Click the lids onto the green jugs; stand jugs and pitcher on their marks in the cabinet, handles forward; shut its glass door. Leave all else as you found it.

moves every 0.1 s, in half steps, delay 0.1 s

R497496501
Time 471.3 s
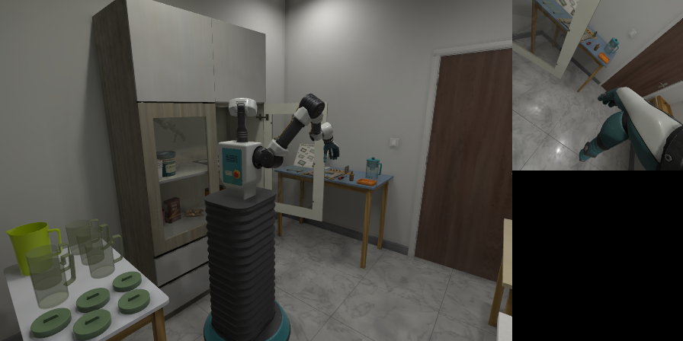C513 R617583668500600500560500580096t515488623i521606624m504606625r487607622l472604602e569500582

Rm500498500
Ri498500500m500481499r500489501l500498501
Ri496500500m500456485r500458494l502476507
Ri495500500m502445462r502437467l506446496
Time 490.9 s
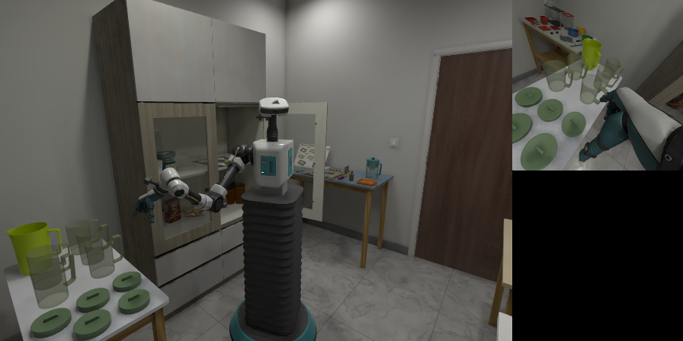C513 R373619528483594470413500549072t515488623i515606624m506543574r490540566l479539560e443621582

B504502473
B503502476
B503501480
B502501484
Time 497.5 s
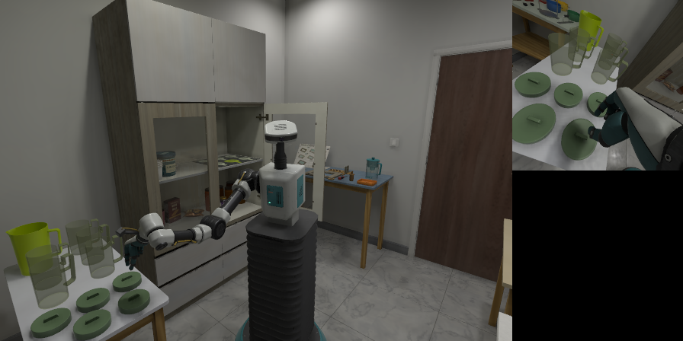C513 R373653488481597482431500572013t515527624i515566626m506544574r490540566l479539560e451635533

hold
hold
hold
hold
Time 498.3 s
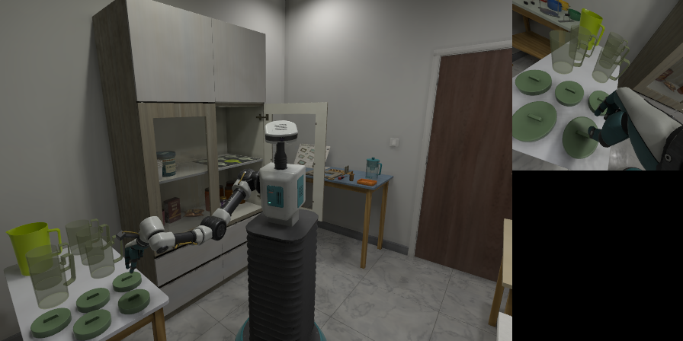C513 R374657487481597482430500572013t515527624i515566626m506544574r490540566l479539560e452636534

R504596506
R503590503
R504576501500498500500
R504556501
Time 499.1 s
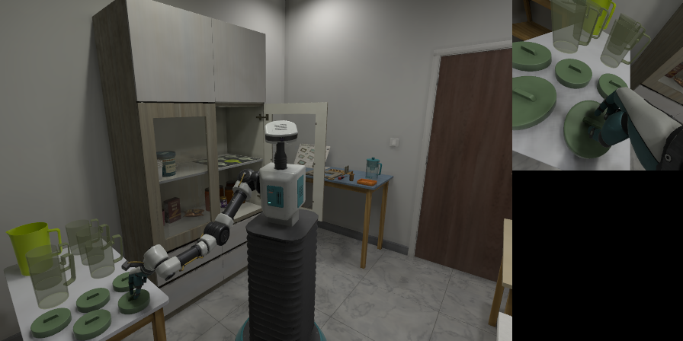C513 R374687487482597482429500570013t515527624i515566626m506544574r490540566l479539560e454645539

hold
Rt500505500i500495500
hold
Ri500494500
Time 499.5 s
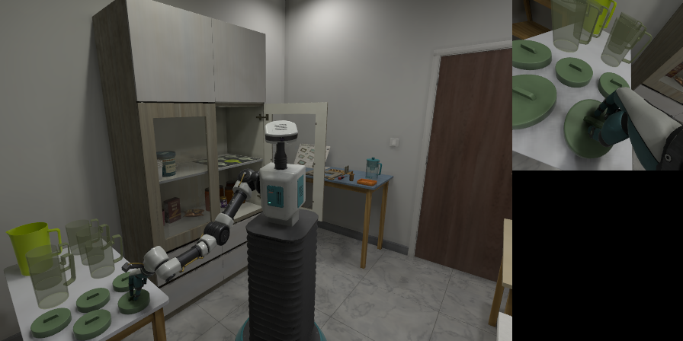C513 R374687487482597482429500570010t515529624i515564626m506544574r490540566l479539560e454645539

Rt500504501i501494500
Rt500499500i501493500
Ri501493500
Ri501493500
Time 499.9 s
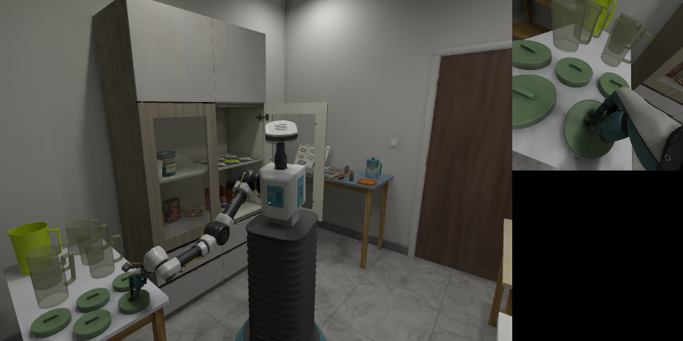C513 R374687487482597482429500570003t515532624i516557626m506544574r490540566l479539560e454645539

Rt500505499i500496498
Rt501512497i502491495m500500498r500500498l500500498
Rt502519495i503486493m500500497r500500497l501500497
Rt501513497i502490495m500500497r500500497
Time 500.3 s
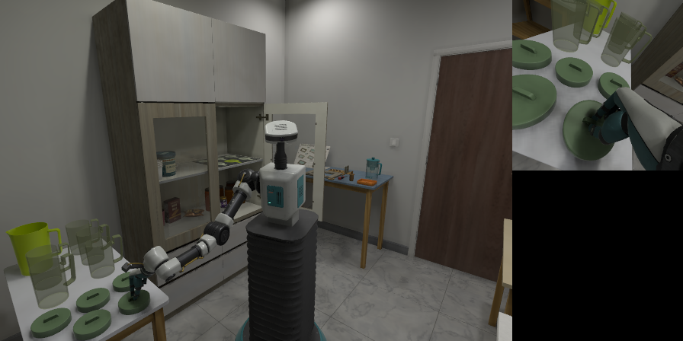C513 R374687487482597482429500570001t515533624i517553626m506544573r490540565l479539559e454645539

Rt500506498i500493497m500500497r500500497l501501497
Rt500505499m500500497r500500497
Rm500500497r500500497l500500498
Rm500500497r500500497l500500498
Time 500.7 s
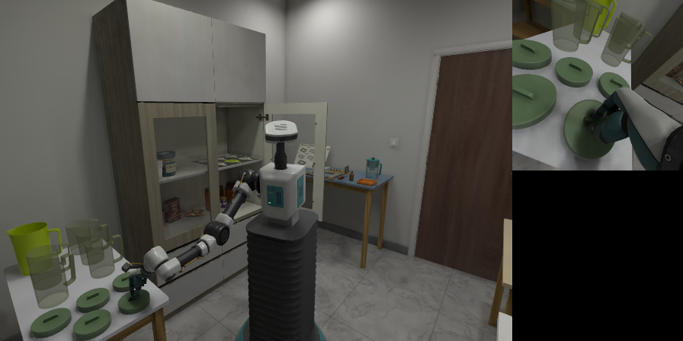C513 R374687487482597482429500570000t515534624i516554625m506544569r490540561l479540555e454645539

R504492501m500500497l500500498
R504474501
R502448501m500500497r500501498l500501498
R502416501
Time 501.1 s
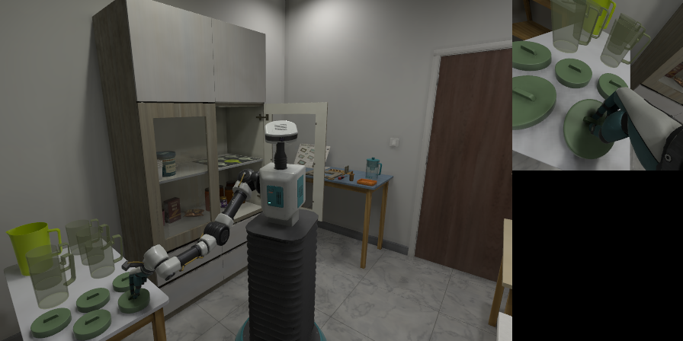C513 R374685487482597482429500570001t515533624i516554625m506544566r490540559l479540553e454645539

R502396501
R502384501t501507498m500501499r499502499
R501382503
R496384509
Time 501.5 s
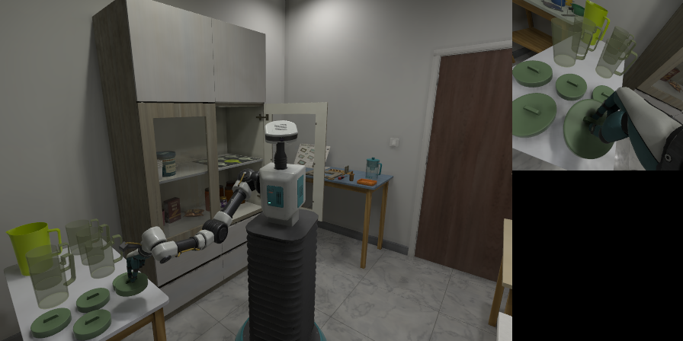C513 R374664487482597482429500570001t515533624i516554625m506545564r490542557l478541552e453641537

R488386519500496500500
R475396535500492500500
R464408554500490500500
R451432571500488500500
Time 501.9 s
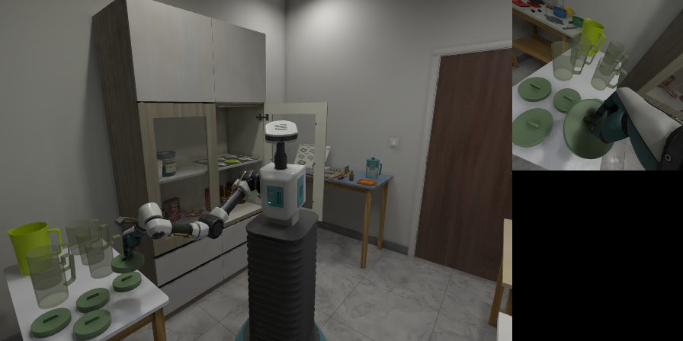C513 R370642492483597481426500567001t515533624i516554625m506545564r490542557l478541552e448634535

R441452584500484500500
R434474590500482500500
R434486590499482502500
R434494590499482502500
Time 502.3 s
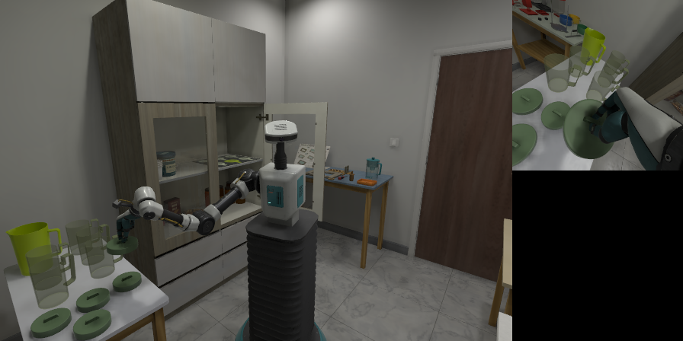C513 R357634509485597479419500559001t515533624i516554625m506545564r490542557l478541552e436634545

R434496592500482500500
R433496594500482500500
R433494594499482502500
R436494593499482502500t500508498
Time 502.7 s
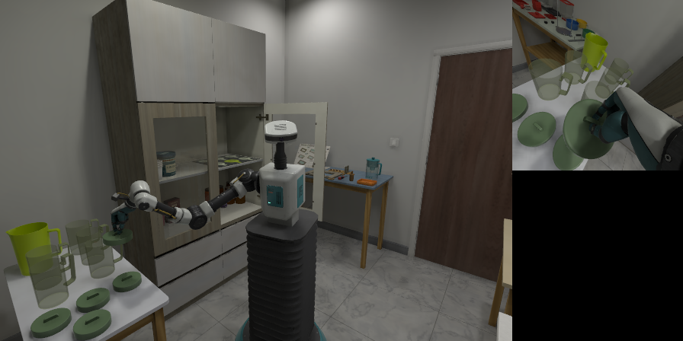C513 R343634528488597477412500547001t515533624i516554625m506545564r490542557l478541552e425635564

R434494592500482500500
R434496590500482500500t501509497i502490496l500501500
R434496590500482500500t501511497i502489496m500500499r500501499
R438496587499484502500t501513496i502487495
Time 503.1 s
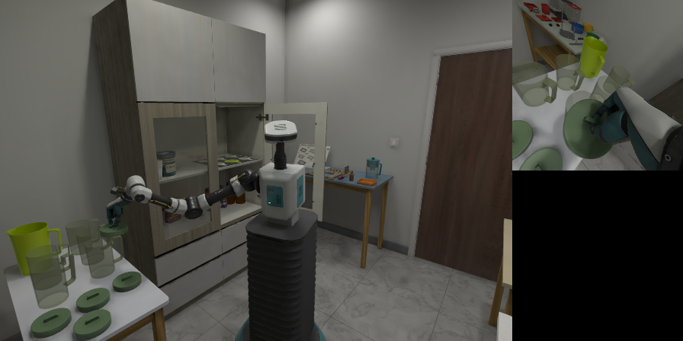C513 R328634547491597476406501535001t515534624i516554625m506545564r490542557l478542551e416630585

R442494582501484503500t502514495i502486494l500500499
R457496565501488503500t502516494i503484493
R472496545499492502500t502515495
R487496521
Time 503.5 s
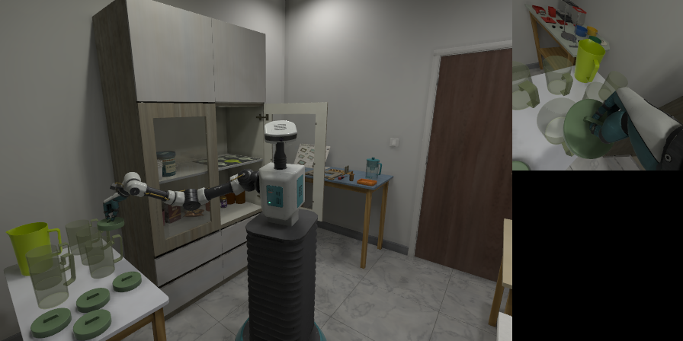C513 R317634562493597475403500525000t514535624i516554625m506545563r490543556l478542551e413622596

Rt502510497i502489496
R504496500t501506499i501494498
hold
Rl501500501
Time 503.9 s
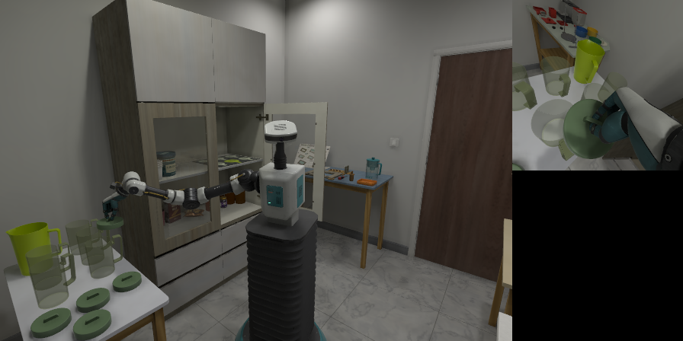C513 R316634564493597475403500525001t514534624i516554625m506545563r490543556l478542551e413621597

Rm500500501r500500501
hold
R506494500
hold
hold
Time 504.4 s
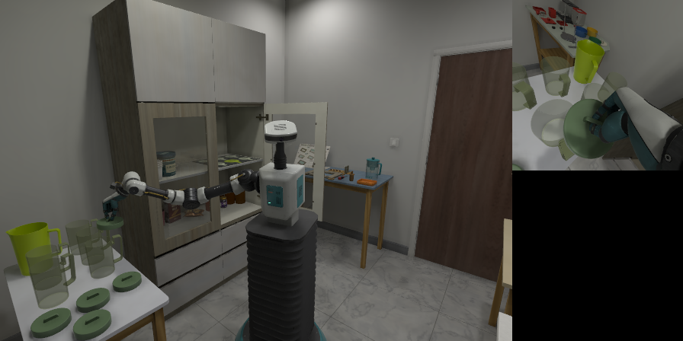C513 R316634564493597475403500525001t514534624i516554625m506545564r490543557l478542551e413621597

hold
R508498523500504500500
R512498539500506500500
R514494546500508500500t502508497i501493497
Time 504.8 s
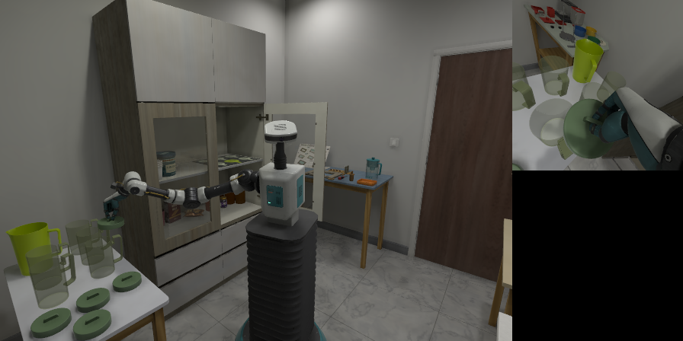C513 R316634566493597475404500526001t514534624i516554625m506545564r490543557l478542551e413621600

R515494538500506500500t502507498i501493498
R511494521
hold
hold
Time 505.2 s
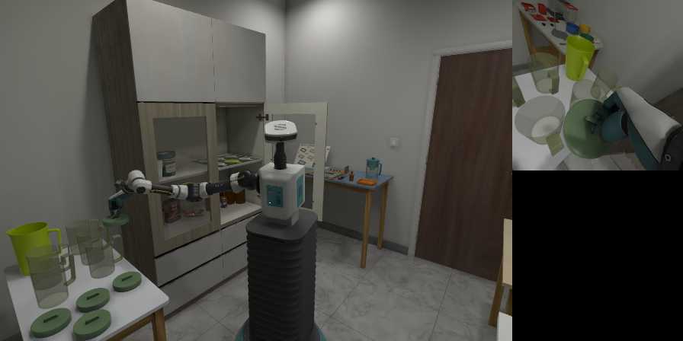C513 R318634572492597475404500530001t515534624i516555626m506545564r490543557l478542551e414617613

hold
hold
B505495501
B513486503
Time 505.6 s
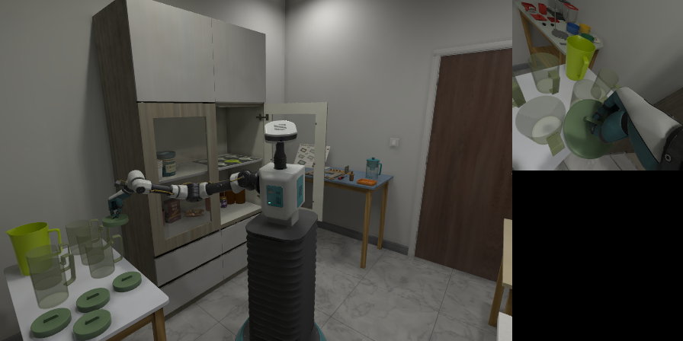C513 R318634572492597475404500530001t515534624i516555626m506545564r490543557l478542551e413617612

B523475505
B531466506
B537459508
B541455509
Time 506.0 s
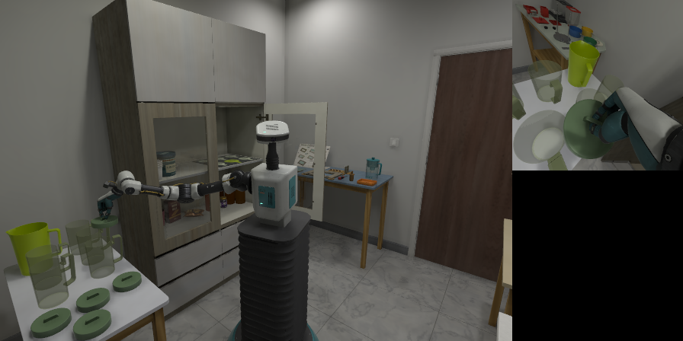C513 R304634566493597475404500528001t515534624i516555626m506545564r490543557l478542551e401618607

B543453509
B542454508
B540457508
B534463508
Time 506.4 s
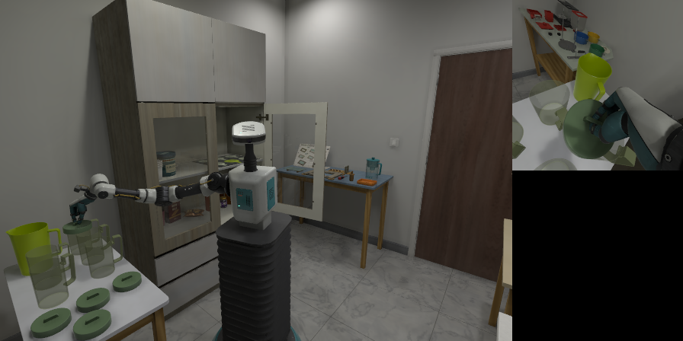C513 R278634553493597475403500526001t515534624i516555626m506545564r490543557l478542551e375617598

B527470506
B518479504
B510490502
hold
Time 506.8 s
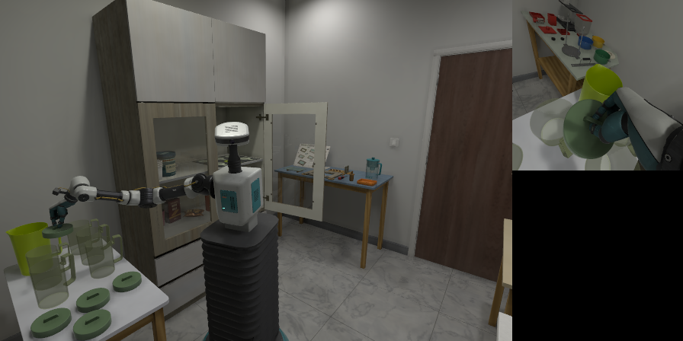C513 R263634544494597475403500524001t515534624i516555626m506545564r490543557l478542551e358617592

hold
R509496506
hold
hold
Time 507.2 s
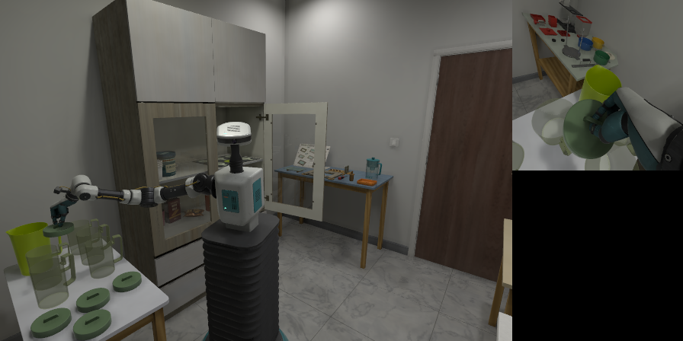C513 R265633545493597475403499524001t515534624i516555626m506545564r490543557l478542551e357617591

hold
hold
hold
hold
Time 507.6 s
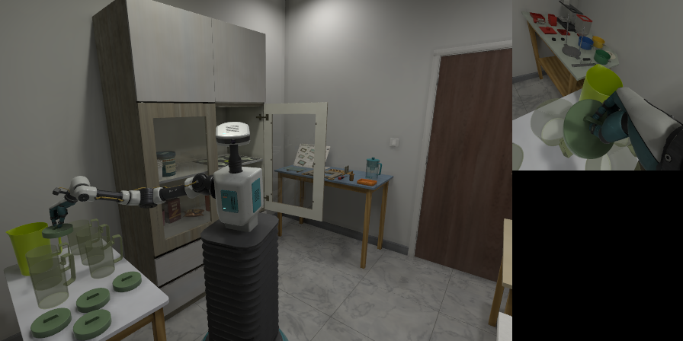C513 R264634544494597475403500524001t515534624i516555626m506545564r490543557l478542551e357617590

hold
R498500484
R489504461501500498500
R485508434501500496500t500508498i501492497
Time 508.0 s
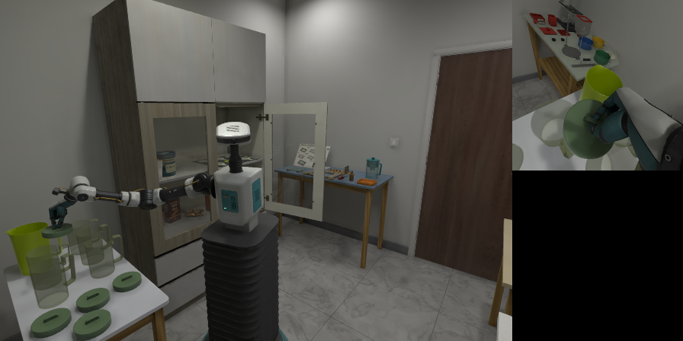C513 R263634543494597475403500524001t515534624i516555626m506545564r490543557l478542551e357618588

R485510419503500497500t501510497i502490496r500500499
R485510417t501512496i502488495m500500499
R485512428504500500500t501514495i502487494
R493520452t502515495i503485494
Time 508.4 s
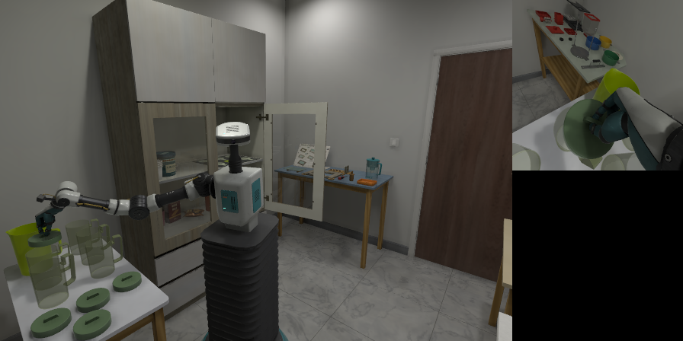C513 R259637527496597476403502524000t515534624i516554625m506545563r490543556l478542551e358618560

R501530477t502516495l500500499
R501532496500500500500t502513496i502487495
R503528503t502508498i499492497
R506524502t502505498i499493497
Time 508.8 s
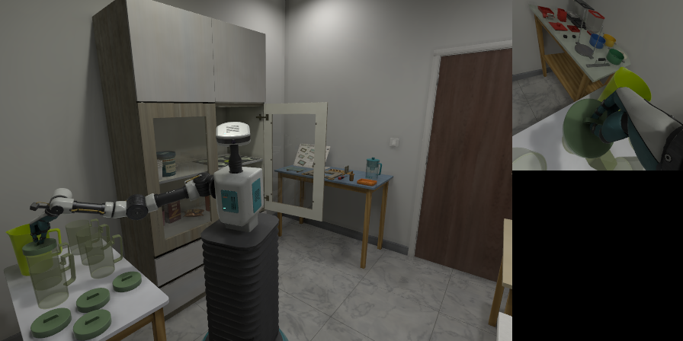C513 R257644523497597477403503524000t514535624i518554625m506545563r490543556l478542551e359615551

R506524500t503506498l500500501
R506520500
R506518502i501494498m500500501
R506510502
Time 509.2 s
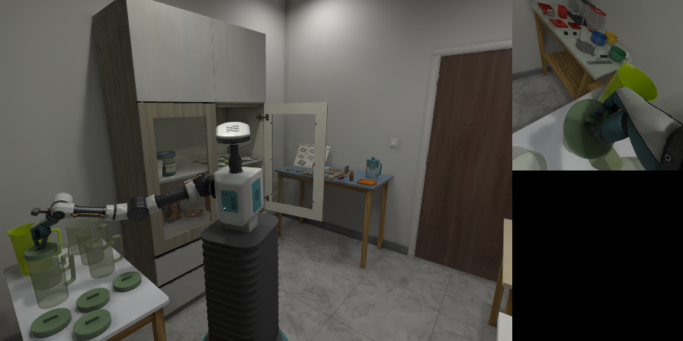C513 R258649522497597477403503524001t515534624i516554625m506545563r490543556l478542551e360617552

hold
R506498502
hold
Rt501509498i501492498l501500500
R506502502t502511497i502490497
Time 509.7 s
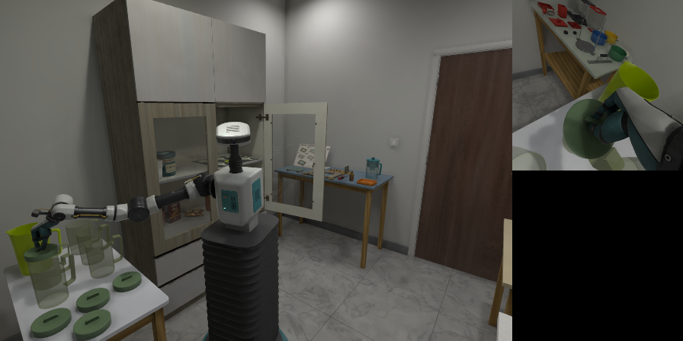C513 R258650522497597477403502524001t515534624i516554625m506545564r490543556l478542551e360618552

R506508502t502513496i502489496m500500499
R506514502t502514495i502489495
R506520500t502516494i502487494
R506526500t502517494i502486494
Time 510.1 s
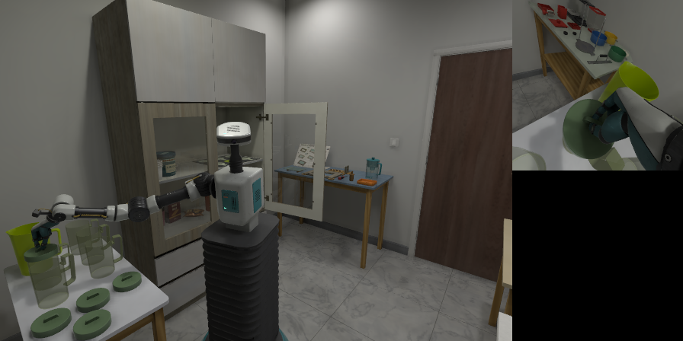C513 R258651523496597477403502524001t515534624i517554625m506545563r490543556l478542551e360618552

R504532501
R504536501i503484494
R504538501
R504540500
